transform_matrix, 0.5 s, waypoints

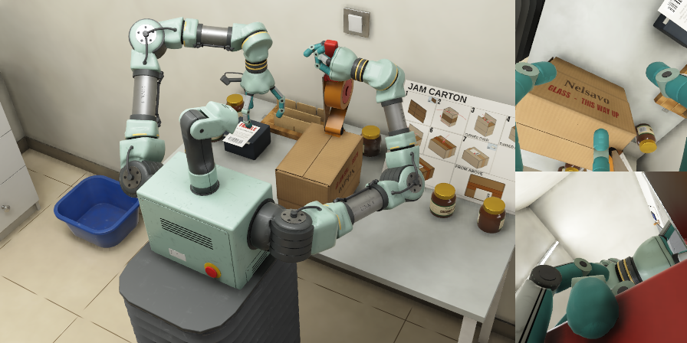R 528 4 449, 0 100 4, -88 2 -48, 28, tips 0 -1 136, -24 -14 88, 31 -21 69. L 428 104 282, -3 0 -100, 51 86 -2, 94, tips 0 55 146, 47 -27 146, -48 -27 147. Base. Camera -830 -751 1380, 62 43 -65, 52 -85 -7
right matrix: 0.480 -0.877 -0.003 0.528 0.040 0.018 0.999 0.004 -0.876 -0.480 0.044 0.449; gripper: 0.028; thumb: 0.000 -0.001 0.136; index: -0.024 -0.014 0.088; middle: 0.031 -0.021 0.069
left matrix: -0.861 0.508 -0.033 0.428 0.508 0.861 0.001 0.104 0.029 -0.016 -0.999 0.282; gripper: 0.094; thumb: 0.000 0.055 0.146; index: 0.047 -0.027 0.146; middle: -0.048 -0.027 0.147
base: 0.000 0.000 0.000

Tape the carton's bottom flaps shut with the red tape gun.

right matrix: 0.473 -0.881 0.000 0.532 0.041 0.023 0.999 0.005 -0.880 -0.473 0.047 0.443; gripper: 0.013; thumb: 0.000 0.001 0.136; index: 0.012 0.019 0.023; middle: -0.020 0.001 0.020
left matrix: -0.861 0.508 -0.033 0.431 0.508 0.861 0.002 0.103 0.030 -0.015 -0.999 0.280; middle: -0.048 -0.028 0.147
base: -0.030 -0.002 0.000
